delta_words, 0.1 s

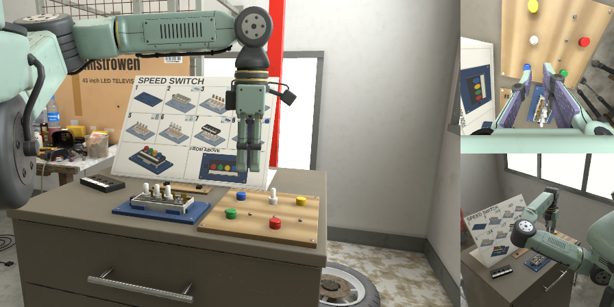R 38 155 628, -1 100 -1, -6 -1 -100, 19. Base. Camera 246, 0 22 98, 100 -1 0

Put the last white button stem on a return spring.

R right 36 down 14 away 4 tipaway 0 B500500500
